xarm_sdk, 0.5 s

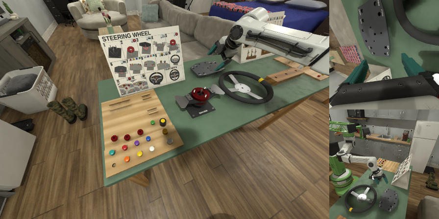R 964 -328 129, 48 1 -88, -88 0 -48, 94. Base. Camera 512 166 443, 58 -24 -78, -39 -92 0
arm.set_servo_cartesian([963.6, -328.4, 129.1, -151.4, 0.6, -89.8])
arm.set_gripper_position(850)
base.move(0.0, 0.0, 0.0)

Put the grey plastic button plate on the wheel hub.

arm.set_servo_cartesian([1021.3, -394.6, 86.7, -139.4, 0.0, -89.5])
base.move(0.2, -0.2, 0.0)
